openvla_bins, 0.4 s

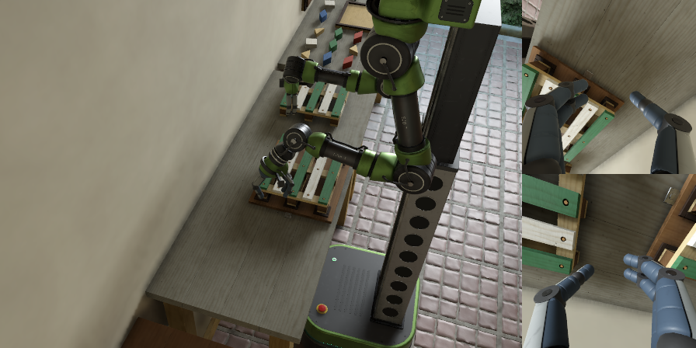R 115 -265 2092, 0 72 70, 7 70 -71, 42, tips 0 -30 146, 12 29 147, -12 29 146. L 39 61 1695, 0 70 71, -98 14 -14, 59, tips 0 39 145, 12 -38 147, -12 -37 147. Base. Camera 2231, 0 -71 -70

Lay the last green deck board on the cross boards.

128 128 128 128 128 128 84 128 128 128 128 128 128 128 128 128 128 128 128 128 128 128 120 128 128 128 128 128 128 128 128 128 128 128 128
